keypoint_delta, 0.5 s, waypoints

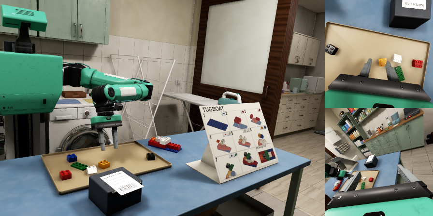R -545 203 677, 89 27 -37, -44 33 -83, 110. L -178 345 871, 22 93 -28, -80 1 -60, 42. Base. Camera 431, 2 20 98, 100 -8 0

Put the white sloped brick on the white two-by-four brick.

R499501499500499500500499500 L456518437488499499496500487 B500500500
